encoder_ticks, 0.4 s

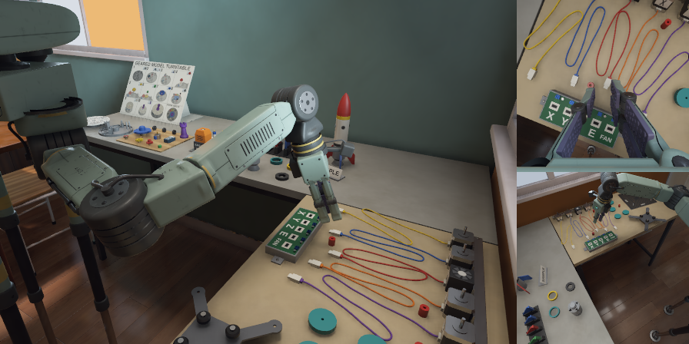R joints 45 89 -71 98 -104 95 49, 823 27 115, 35 1 -93, 2 -100 -1, 24. Torso joints 604. Base. Camera 766 -619 502, -14 89 -43, 99 16 1
2556,3063,1237,3164,861,3131,2607,24,604,0,0,2048

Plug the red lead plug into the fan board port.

2467,3071,1218,2956,921,3193,2642,24,604,0,0,2048
